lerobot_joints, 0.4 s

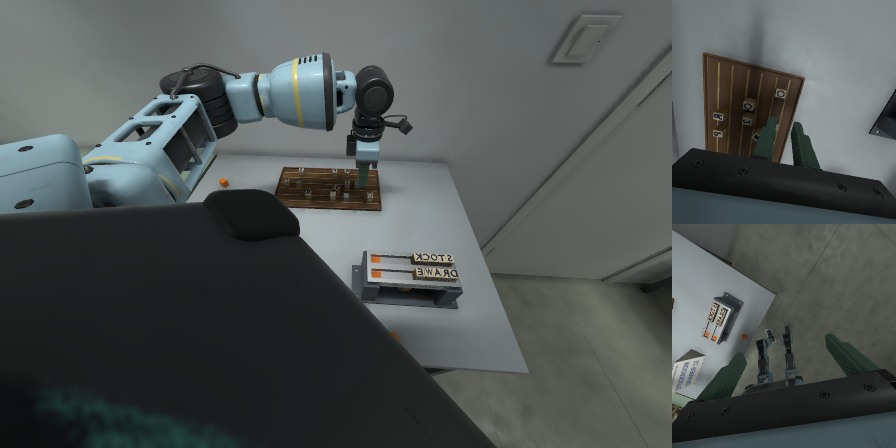R joints 147 35 -74 102 -58 115 -102, 402 -158 395, 0 0 -100, 0 -100 0, 110. L joints 114 60 -86 97 88 -91 -6, 523 362 98, 0 0 -100, -68 -73 0, 22. Torso joints 383. Base. Head 50 51. Camera 172 58 479, 41 48 -78, 76 -65 0
{"right_j1.pos": 147.3, "right_j2.pos": 34.9, "right_j3.pos": -73.6, "right_j4.pos": 101.7, "right_j5.pos": -57.7, "right_j6.pos": 114.7, "right_j7.pos": -102.4, "right_grip.pos": 100, "left_j1.pos": 114.5, "left_j2.pos": 60.0, "left_j3.pos": -85.6, "left_j4.pos": 97.5, "left_j5.pos": 88.1, "left_j6.pos": -90.9, "left_j7.pos": -5.9, "left_grip.pos": 20, "t1.pos": 382.9, "forward.pos": 0.0, "left.pos": 0.0, "turn_left.pos": 0.0, "pan.pos": 49.6, "tilt.pos": 51.2}

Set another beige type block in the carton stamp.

{"right_j1.pos": 147.3, "right_j2.pos": 34.9, "right_j3.pos": -73.6, "right_j4.pos": 101.7, "right_j5.pos": -57.6, "right_j6.pos": 114.7, "right_j7.pos": -102.4, "right_grip.pos": 100, "left_j1.pos": 112.9, "left_j2.pos": 59.6, "left_j3.pos": -86.4, "left_j4.pos": 77.3, "left_j5.pos": 87.3, "left_j6.pos": -87.8, "left_j7.pos": -25.7, "left_grip.pos": 20, "t1.pos": 382.1, "forward.pos": -0.1, "left.pos": 0.1, "turn_left.pos": 0.0, "pan.pos": 49.5, "tilt.pos": 51.1}
